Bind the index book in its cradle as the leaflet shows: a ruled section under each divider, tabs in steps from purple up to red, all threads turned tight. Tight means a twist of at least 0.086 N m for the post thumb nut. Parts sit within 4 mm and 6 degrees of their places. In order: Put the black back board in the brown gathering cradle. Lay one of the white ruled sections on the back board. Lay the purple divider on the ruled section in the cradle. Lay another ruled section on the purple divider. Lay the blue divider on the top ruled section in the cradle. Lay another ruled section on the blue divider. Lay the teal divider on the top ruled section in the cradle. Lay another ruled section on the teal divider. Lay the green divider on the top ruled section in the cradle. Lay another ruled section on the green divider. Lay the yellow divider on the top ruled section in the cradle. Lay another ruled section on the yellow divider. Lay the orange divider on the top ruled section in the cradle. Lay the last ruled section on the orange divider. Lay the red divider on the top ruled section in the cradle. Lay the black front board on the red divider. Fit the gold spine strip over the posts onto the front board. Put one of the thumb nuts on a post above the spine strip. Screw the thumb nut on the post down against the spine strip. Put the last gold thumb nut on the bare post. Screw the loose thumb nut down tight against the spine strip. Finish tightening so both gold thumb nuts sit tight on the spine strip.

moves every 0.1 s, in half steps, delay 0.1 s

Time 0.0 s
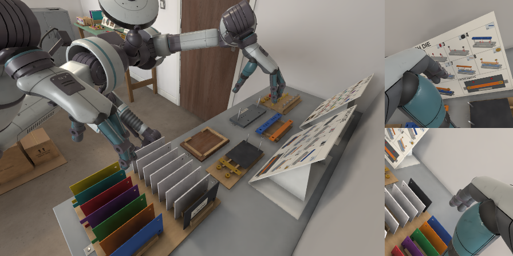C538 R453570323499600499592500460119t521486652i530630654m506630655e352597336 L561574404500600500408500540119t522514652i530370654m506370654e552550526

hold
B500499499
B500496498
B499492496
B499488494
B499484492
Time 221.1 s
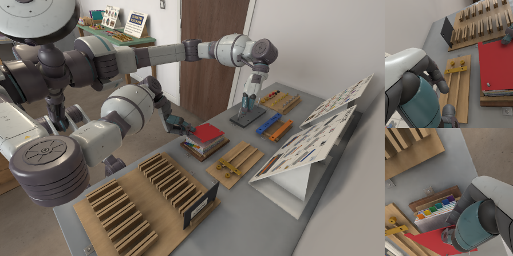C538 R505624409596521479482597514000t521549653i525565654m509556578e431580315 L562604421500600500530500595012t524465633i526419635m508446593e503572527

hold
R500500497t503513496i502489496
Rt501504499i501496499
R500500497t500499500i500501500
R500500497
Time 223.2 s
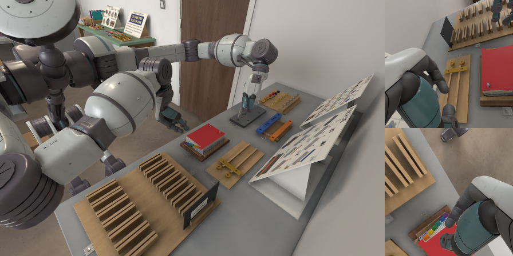C538 R496611395572569492442566548004t522540653i524576655m508554593e418582300 L562604422500600500530500595012t524465633i526419635m508446593e503573527

R511482404530510518500
R515486394528510519500
R519488391528508519500
R519488391528508519500
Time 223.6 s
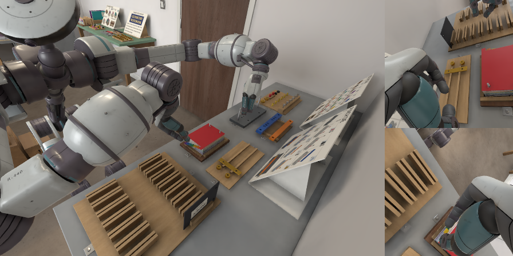C538 R498608373561579505438545564004t522540653i524576655m508554593e406589290 L562604421500600500530500595012t524465633i526419635m508446593e503573527

R517488392528508519500
R517488392528510519500
R518490390528510519500
R518488390527508518500
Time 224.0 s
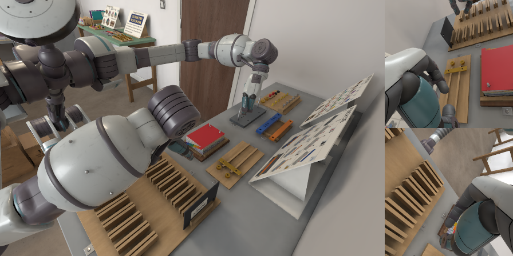C538 R501606350549585520437519575004t522540653i524576655m508554593e399593285 L562604421500600500530500595012t524465633i526419635m508446593e503573527

R517490395527508518500
R514496399525510519500
R513504408524510517500
R508512418523508515500
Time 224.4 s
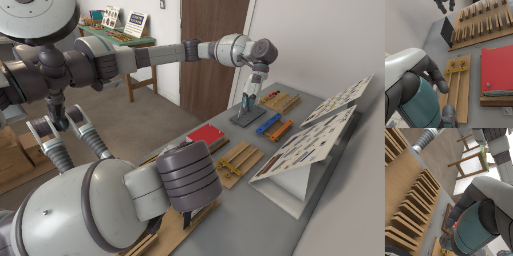C538 R503605328539585535441494580004t522540653i524576655m508554593e399595285 L562604421500600500530500595012t524465633i526419635m508446593e503573527

R505522431519506513500
R501524443516506513500
R501520460511506509500
R500512476506504505500
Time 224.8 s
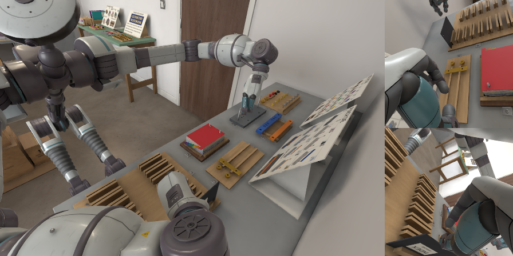C538 R503609317534583545445478581004t522540653i524576655m508554593e399596286 L562604421500600500530500595012t524465633i526419635m508446593e503573527

R500506490502502503500
hold
hold
hold
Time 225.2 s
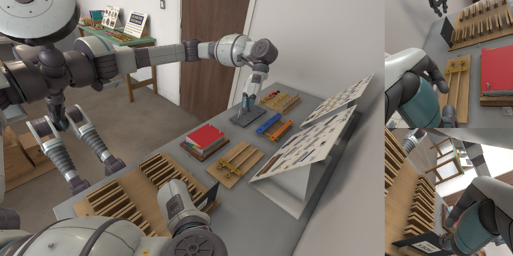C538 R503610315533582547446475581004t522540653i524576655m508554593e400597287 L562604421500600500530500595012t524465633i526419635m508446593e503573527

R500506500
R500510500
R500518500
R501524502
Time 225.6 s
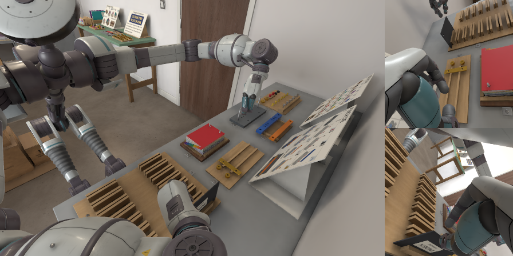C538 R503611315533582546446476581004t522540653i524576655m508554593e400598287 L562604421500600500530500595012t524465633i526419635m508446593e503573527

R500530503
R500530503500498500500
R500530500t500504500i500497500
R500528500
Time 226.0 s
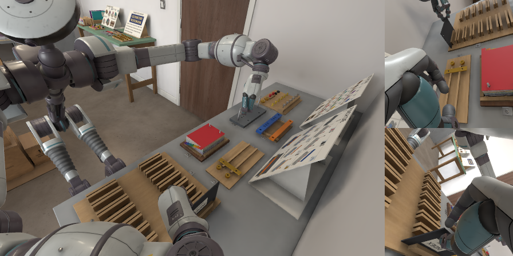C538 R503618315532582547446476580003t522541653i524575655m508554593e399601287 L562604421500600500530500595012t524465633i526419635m508446593e503573527

R500522500i501496500
R500514500t500503500i501496500
Rt499503500
Rt500503500i500496500
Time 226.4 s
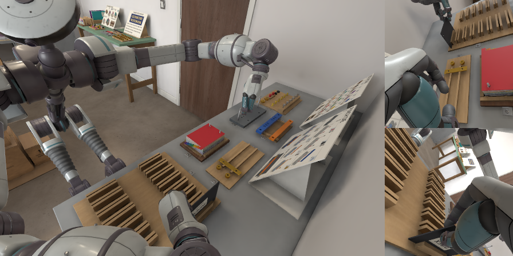C538 R503622315532582547446476580000t522545653i525570655m508554593e399603287 L562604421500600500530500595012t524465633i526419635m508446593e503573527

Rt500503500i500496500
Rt500503500
Rt500499500i500499500
Rt501507497i501493497m500500498
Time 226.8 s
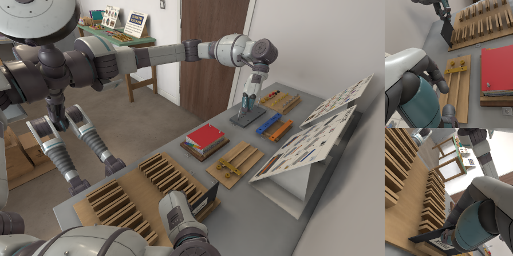C538 R503622315532582547446476580000t521547653i525568655m508554593e399603287 L562604421500600500530500595012t524465633i526419635m508446593e503573527

Rt502515494i503485494m501499496
Rt502521492i503481492
Rm500500496
Rm500500496
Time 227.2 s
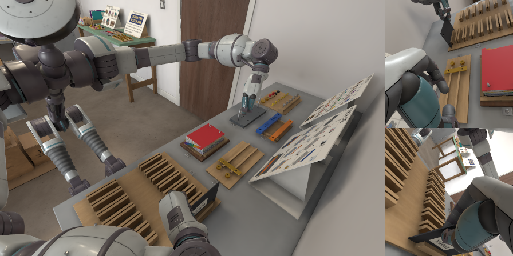C538 R503622315532582547446476580000t521549652i525566654m509553588e399603287 L562604421500600500530500595012t524465633i526419635m508446593e503573527

Rt503518493m500500496
R500492500m500500496
R500480500m500500496
R500460500
R500442500m500500496
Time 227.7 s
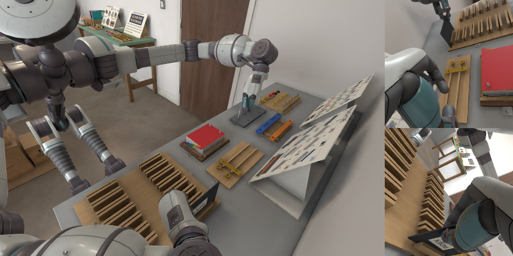C538 R503620315532582547446476580000t521549652i525566654m509553584e399602287 L562604421500600500530500595012t524465633i526419635m508446593e503573527

R500424500
R500412503
R498416511496500498500m500502499
R498428521493500493500
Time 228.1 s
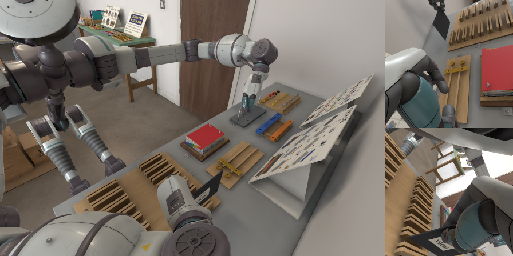C538 R503604315532582546446476581000t521549652i525566654m509554580e401594287 L562604421500600500530500595012t524465633i526419635m508446593e503573527

R496452540486498488500
R494476558480496482500
R494494571476498480500
R493502576475498478500
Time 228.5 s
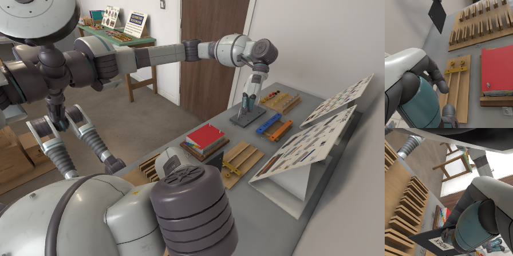C538 R503593325541584536443492582000t521549652i525566654m509555579e398589284 L562604421500600500530500595012t524465633i526419635m508446593e503573527

R491506577474496477500
R491506577474496477500
R491506577474496477500
R491508577474494477500
